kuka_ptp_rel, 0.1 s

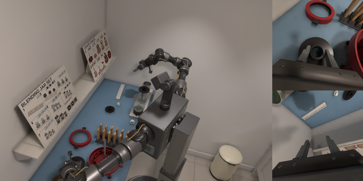R joints 125 74 -103 113 -70 -8 124, 561 -477 347, 68 5 -73, -7 100 0, 56. L joints 81 82 -119 110 -16 12 -123, 437 403 44, 40 -59 -71, -83 -56 0, 49. Torso joints 784. Base. Camera -281 976 1364, 39 -70 -60, -83 -55 10

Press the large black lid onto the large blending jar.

R: PTP_REL {A1 -0.04, A2 -0.07, A3 -0.02, A4 -0.08, A5 0.03, A6 0.00, A7 -0.01}
L: PTP_REL {A1 2.45, A2 1.43, A3 2.36, A4 1.95, A5 -4.35, A6 0.43, A7 1.27}
L: GRIP(39.2)
